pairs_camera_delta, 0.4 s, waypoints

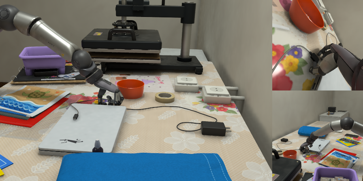R -94 61 1053, 0 96 27, 100 0 2, 16, tips 14 19 90, 14 60 92, 5 37 62, -8 34 55. Camera 430, 2 -94 -35

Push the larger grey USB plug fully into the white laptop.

position x=+0 y=+0 z=+0 grip=-9 thumb thumb_x=+0 thumb_y=+5 thumb_z=+0 index index_x=+0 index_y=-8 index_z=+0 middle middle_x=+0 middle_y=+0 middle_z=+0 ring ring_x=+0 ring_y=+0 ring_z=+0
